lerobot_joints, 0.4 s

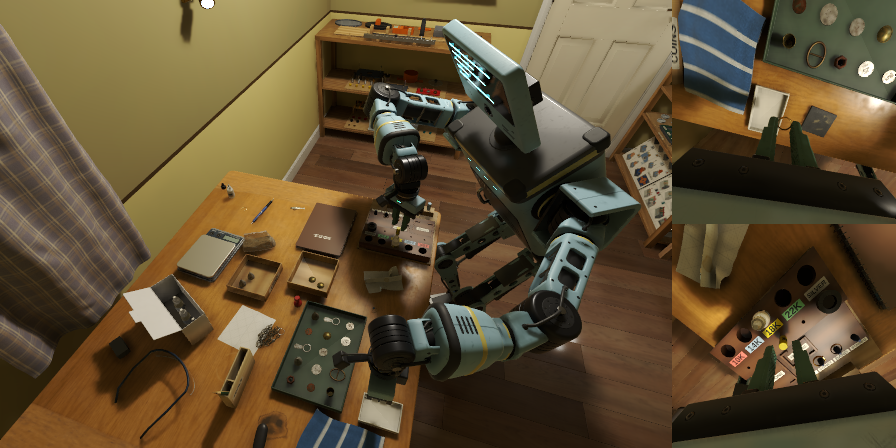R joints 142 13 -97 106 103 -82 62, 435 9 79, 1 1 -100, 49 -87 0, 24. L joints 126 44 -79 53 83 -99 -19, 656 445 81, 1 1 -100, -47 -88 -1, 18. Torso joints 260. Base. Camera 806 665 843, -17 -67 -72, -97 25 0
{"right_j1.pos": 141.6, "right_j2.pos": 13.2, "right_j3.pos": -97.5, "right_j4.pos": 105.9, "right_j5.pos": 103.0, "right_j6.pos": -81.9, "right_j7.pos": 61.9, "right_grip.pos": 22, "left_j1.pos": 126.3, "left_j2.pos": 43.5, "left_j3.pos": -78.8, "left_j4.pos": 52.9, "left_j5.pos": 82.7, "left_j6.pos": -99.0, "left_j7.pos": -19.5, "left_grip.pos": 17, "t1.pos": 259.8, "forward.pos": 0.0, "left.pos": 0.0, "turn_left.pos": 0.0}

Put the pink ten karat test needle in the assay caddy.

{"right_j1.pos": 145.4, "right_j2.pos": 20.1, "right_j3.pos": -94.9, "right_j4.pos": 112.0, "right_j5.pos": 111.5, "right_j6.pos": -87.0, "right_j7.pos": 61.1, "right_grip.pos": 22, "left_j1.pos": 128.3, "left_j2.pos": 54.0, "left_j3.pos": -78.4, "left_j4.pos": 82.7, "left_j5.pos": 89.3, "left_j6.pos": -103.9, "left_j7.pos": 9.7, "left_grip.pos": 12, "t1.pos": 259.8, "forward.pos": -0.1, "left.pos": -0.1, "turn_left.pos": 0.0}
